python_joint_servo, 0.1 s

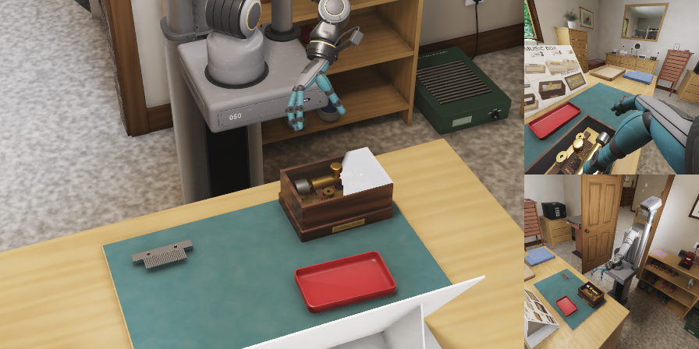R joints 48 -19 73 135 -46 41 156, 432 56 207, 61 9 -79, 14 -99 0, 81, tips 13 -10 103, 20 89 104, 5 90 105. Torso joints 557. Base. Camera 1693 -472 1221, -73 23 -65, 33 94 -3
arm.servo_j([0.831, -0.339, 1.282, 2.353, -0.811, 0.717, 2.730])
arm.gripper.move(0.081)
arm.move_thumb(0.013, -0.010, 0.103)
arm.move_index(0.020, 0.089, 0.104)
arm.move_middle(0.005, 0.090, 0.105)
torso.move(0.557)
base.move(0.000, 0.000, 0.000)

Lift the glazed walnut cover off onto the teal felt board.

arm.servo_j([1.037, -0.420, 1.465, 2.339, -0.722, 0.635, 2.694])
arm.gripper.move(0.069)
arm.move_thumb(0.013, 0.001, 0.104)
arm.move_index(0.020, 0.075, 0.105)
arm.move_middle(0.005, 0.079, 0.105)
